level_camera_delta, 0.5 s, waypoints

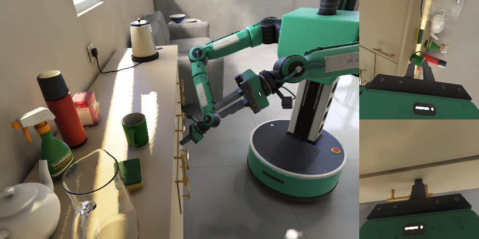R -45 823 987, -75 66 0, 0 0 100, 0. L 90 354 556, -88 45 -16, -44 -89 -9, 20. Camera 1318, -4 56 83, 100 7 0

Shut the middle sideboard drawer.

R491498500500501499500 L499500500500499499500
